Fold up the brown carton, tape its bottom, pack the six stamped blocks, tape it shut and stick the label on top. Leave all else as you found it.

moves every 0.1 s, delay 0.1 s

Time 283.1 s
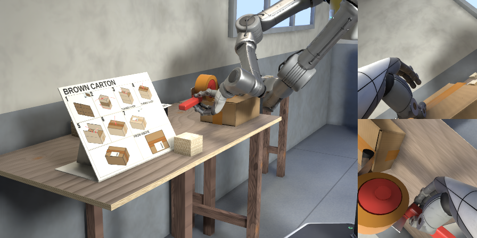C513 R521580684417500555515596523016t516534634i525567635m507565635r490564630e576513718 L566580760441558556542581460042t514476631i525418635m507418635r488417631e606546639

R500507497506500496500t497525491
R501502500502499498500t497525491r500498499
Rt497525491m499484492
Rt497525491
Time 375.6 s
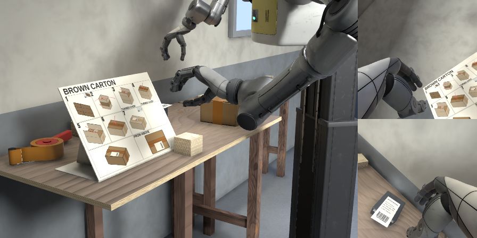C513 R497543745500600500408500540060t512513634i525589635m507589635r489589631e577428754 L507549549427555541548584473030t515472634i525426635m506426635r489426631e587495458

hold
hold
hold
hold
hold
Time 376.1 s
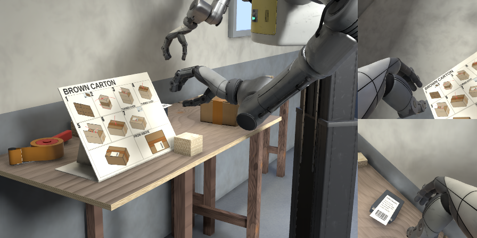C513 R498543746500600500408500540060t512513634i525589635m507589635r489589631e577427753 L507549550427555541548584473030t515472634i525426635m506426635r489426631e587495458

R501499499 L502499500
hold
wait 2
B499499497
B496497490
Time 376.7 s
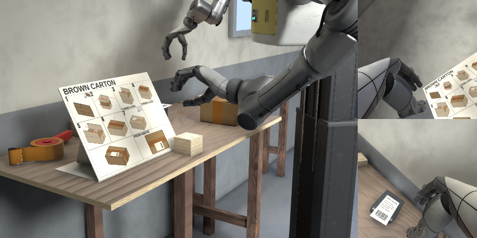C513 R498543746500600500408500540060t512513634i525589635m507589635r489589631e577427753 L507548550427555541548584473030t515472634i525426635m506426635r489426631e587495458

B492495480
L502499501 B488492469
L503499501500500501500 B485489460
B481486451
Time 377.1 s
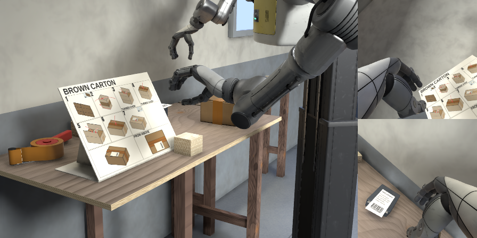C513 R508543753500600500411500545060t512513634i525589635m507589635r489589631e588427757 L506549557430555545546584470030t515472634i525426635m506426635r489426631e581494462

L501499502 B478484442
B475483435
B473482429
B471481425
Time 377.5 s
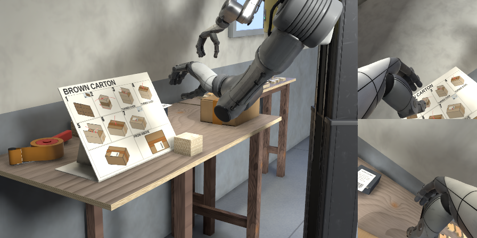C513 R540543775500600500419500559060t512513634i525589635m507589635r489589631e620427764 L506549581438554557540584463030t515472634i525426635m506426635r489426631e564495475

B469479420
B468479419
B468479418
B468479419
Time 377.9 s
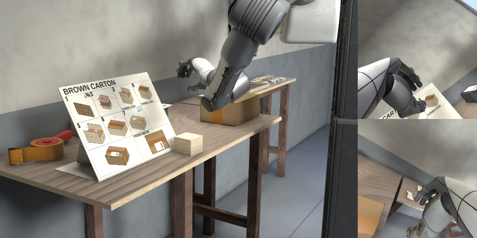C513 R591543794500600500435500576060t512513634i525589635m507589635r489589631e666427766 L513549614453554569531584455030t515472634i525426635m506426635r489426631e545495496

B469480420
B471481425
B472482429
B475483435
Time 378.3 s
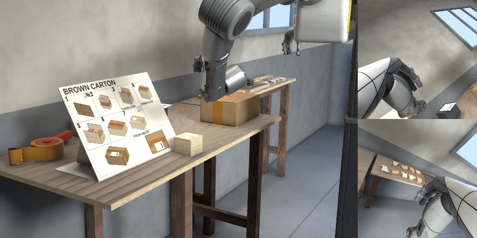C513 R645543801500600500455500589060t512513634i525589635m507589635r489589631e711427756 L527548644470554578519584449030t515472634i525426635m506426635r489426631e531495523

B478485442
B481486450
B484489460
B488491469
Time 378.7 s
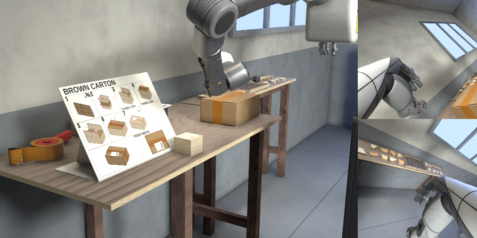C513 R686543798500600500471500596060t512513634i525589635m507589635r489589631e743427742 L542548664484554582510584446030t515472634i525426635m506426635r489426631e524495544

B493494479
B497497490
hold
hold
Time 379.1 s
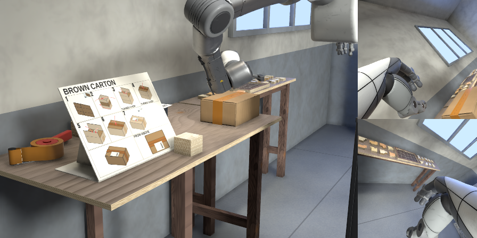C513 R701543795500600500477500597060t512513634i525589635m507589635r489589631e754427736 L549548671490554583506584446030t515472634i525426635m506426635r489426631e523495552

hold
hold
hold
hold
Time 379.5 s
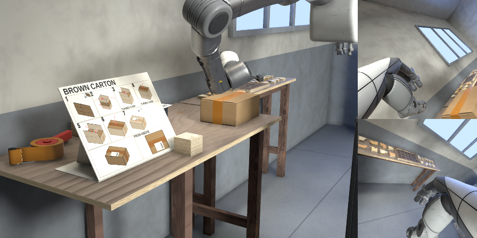C513 R701543795500600500477500597060t512513634i525589635m507589635r489589631e754427736 L548549671490554583507584446030t515472634i525426635m506426635r489426631e523495552

hold
L495504506500497500500
L489509514501494500500
L482515524501491501500
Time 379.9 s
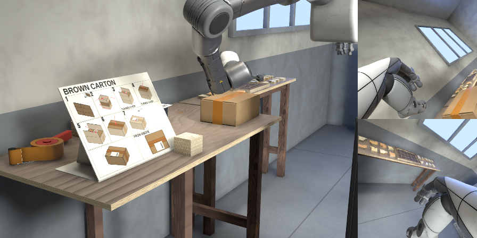C513 R701543795500600500477500597060t512513634i525589635m507589635r489589631e754427736 L547549672488554583507584446030t515472634i525426635m506426635r489426631e523496553

L476520531501488501500
L474522534502486501500
L474522534502485501500
L473522535502485501500e510543531
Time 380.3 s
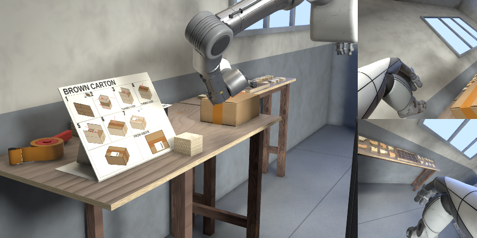C513 R701543795500600500477500597060t512513634i525589635m507589635r489589631e754427736 L537557684475553581515585450030t515472634i525426635m506426635r489426631e525512560

L473522536501485501500e510540535
L473522536501485502500e513538537
L473523535501485502500e515537539
L473523535501485501500e516534542
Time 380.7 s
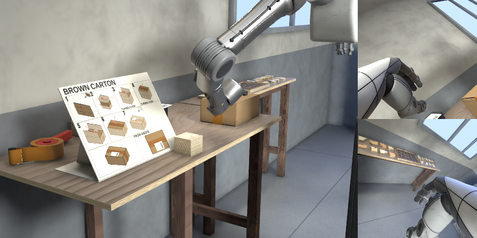C513 R701543795500600500477500597060t512513634i525589635m507589635r489589631e754427736 L525567700458550576523587456030t515472634i525426635m506426635r489426631e529529575

L473522536501485501500e517532545
L473521536502485501500e518528548
L473522536502485501500
L473522536501485501500
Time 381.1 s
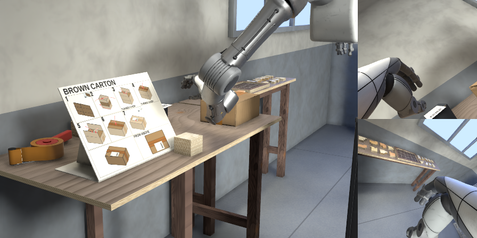C513 R701543795500600500477500597060t512513634i525589635m507589635r489589631e754427736 L512577715443548567531588464030t515472634i525426635m506426635r489426631e536542593

L474521534501486501500
L479516527501489500500
L485511519500492500500
L493505509500495500500
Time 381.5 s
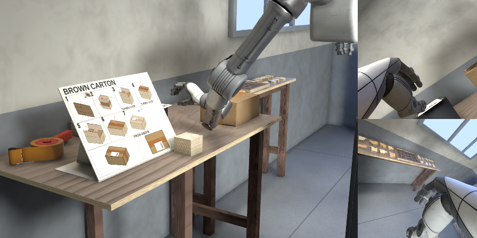C513 R701543796500600500477500597060t512513634i525589635m507589635r489589631e754427736 L501586729430545556536589472030t515472634i525426635m506426635r489426631e543548615

L498500502
L499499498
hold
hold
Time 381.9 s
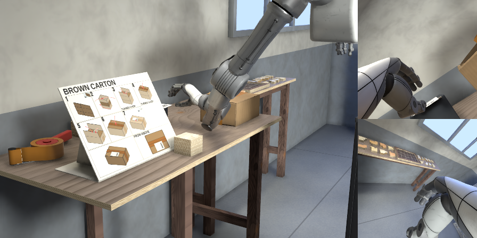C513 R701543795500600500477500597060t512513634i525589635m507589635r489589631e754427735 L499587731428545553537589474030t515472634i525426635m506426635r489426631e545549620

hold
hold
L499499500
hold
hold
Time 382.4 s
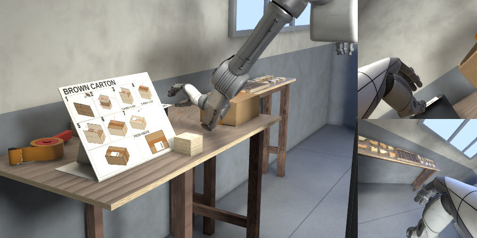C513 R701543795500600500477500597060t512513634i525589635m507589635r489589631e754427735 L498587731428545553537589473030t515472634i525426635m506426635r489426631e545549620

hold
L495508499
L490516501
L484517504
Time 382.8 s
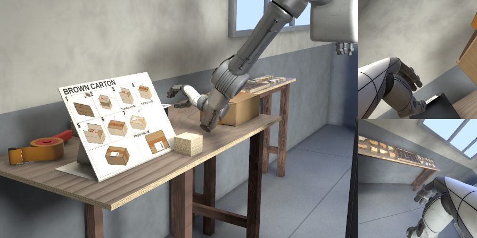C513 R701543795500600500477500597060t512513634i525589635m507589635r489589631e754427735 L497590732428545553537589474030t515472634i525426635m506426635r489426631e546549621

L481513506
L483507506
L488501503
L495499501
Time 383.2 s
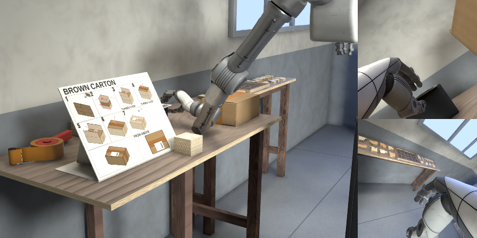C513 R701543796500600500477500597060t512513634i525589635m507589635r489589631e754427736 L490595734428545553536589474030t515472634i525426635m506426635r489426631e546547630

hold
L500499499
hold
R499499499 Lt500499500i500502500m500501500r500502500
R495500498500496500500 Lt501496500i500505500m500505500r500505500
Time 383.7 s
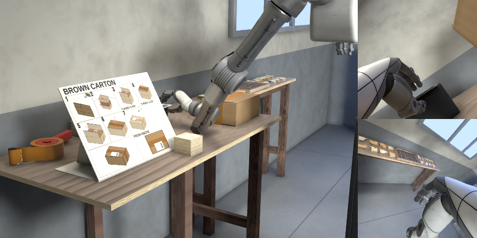C513 R701543795500600500477500597060t512513634i525589635m507589635r489589631e754427735 L489595735428545553537589474030t515472634i525426635m506426635r489426631e546547631

R489502498500492499500 Lr500505500
R481504498500487498500 Li500505500m500505500r500505500
R475505498500484498500 Lt500497500i500505500m500505500r500505500
R472505499500482498500 L500499499i500505500m500505500r500505500
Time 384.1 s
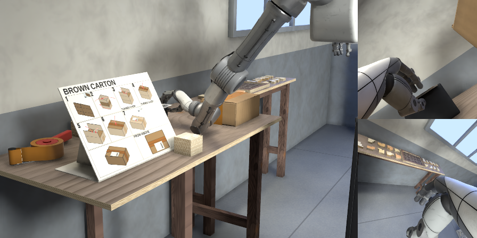C513 R696544795501600500466501594060t512513634i525589635m507589635r489589631e753428738 L489595735428545553537589473021t515469634i525431635m506431635r489431631e546547631

R473506499500481498500 Lt500497500i500505500m500505500r500505500
R473506498499481498500 Lt500497500i500505500m500505500r500505500
R472505497499482499500 Lt500497500i500505500m500505500r500505500
R472505498500482499500 Lt501497501i500506500m500505500r500505500
